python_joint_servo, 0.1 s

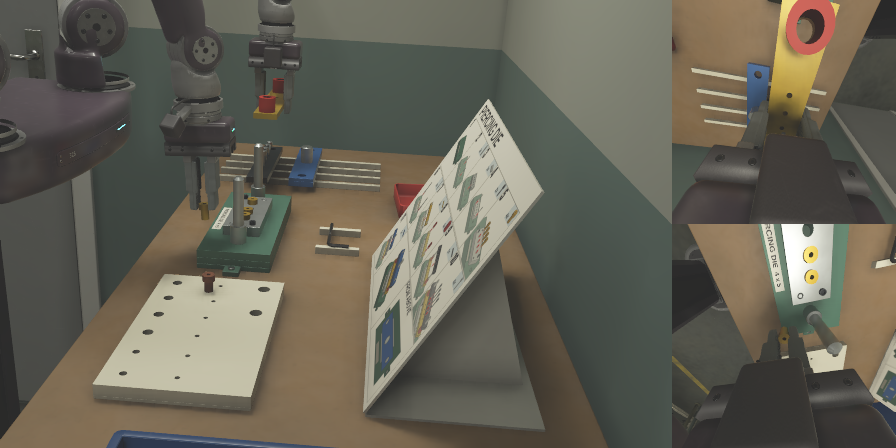R joints -34 12 33 115 -7 19 -52, 316 -24 96, 5 -2 -100, 100 7 5, 16. L joints 30 14 15 117 0 35 -116, 342 350 162, -1 -1 -100, -100 -6 1, 42. Torso joints 752. Base. Camera 632 -1059 482, -10 93 -36, 99 13 5
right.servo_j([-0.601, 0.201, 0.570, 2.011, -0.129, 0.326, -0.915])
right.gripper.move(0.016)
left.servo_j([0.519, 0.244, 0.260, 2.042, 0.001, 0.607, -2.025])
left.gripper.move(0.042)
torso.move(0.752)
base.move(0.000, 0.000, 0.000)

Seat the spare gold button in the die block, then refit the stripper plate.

right.servo_j([-0.736, 0.247, 0.579, 1.905, -0.257, 0.320, -0.661])
right.gripper.move(0.000)
left.servo_j([0.518, 0.241, 0.257, 2.041, 0.002, 0.613, -2.025])
left.gripper.move(0.032)
